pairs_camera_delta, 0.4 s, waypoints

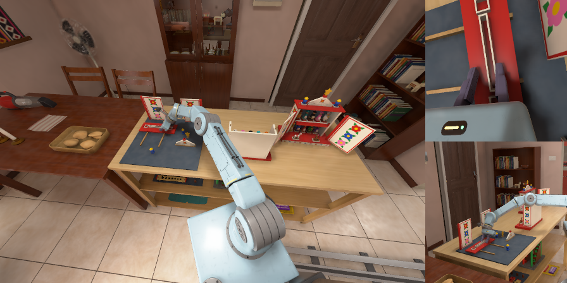R -344 -110 983, -71 41 58, 11 -75 65, 32. Base. Head -19 49. Camera 710, 0 -66 -76

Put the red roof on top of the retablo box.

position x=+0 y=+1 z=+0 rotation rx=-0.1 ry=+0.0 rz=-0.1 grip=-32 | base forward=+0 left=+0 turn_left=+0.0
